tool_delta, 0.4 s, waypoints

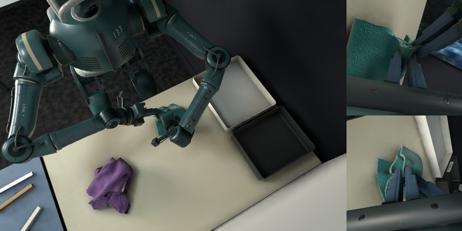R -102 962 437, 72 57 38, 58 -81 11, 6. L -67 967 416, -35 67 65, -31 -74 59, 12. Base. Camera 1807, -2 92 40, 100 2 0

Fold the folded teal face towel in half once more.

R495503503500500500494 L496496496500500500495 B500500500
